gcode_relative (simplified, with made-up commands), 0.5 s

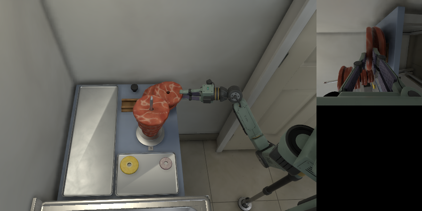R 740 -61 91, 81 55 -20, -17 -11 -98, 15. Base. Camera 389 591 1089, 33 -43 -84, -75 -66 4

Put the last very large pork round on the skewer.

G91 G1 X1.8 Y3.6 Z75.5 A1.9 B-2.8 C3.4 S10.6
